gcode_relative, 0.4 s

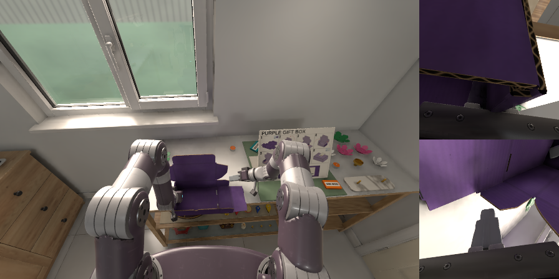R 519 -122 48, 25 73 -63, -34 68 65, 0. L 439 184 23, 57 5 -82, -6 100 2, 13. Base. Camera 25 -1 827, 72 0 -69, 1 -100 0

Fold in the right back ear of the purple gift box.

T1 G91 G1 X-39.6 Y24.9 Z-1.2 A-0.2 B-0.2 C-0.1 S0.0
T2 G91 G1 X-0.4 Y0.0 Z0.2 A0.0 B0.0 C0.0 S3.7
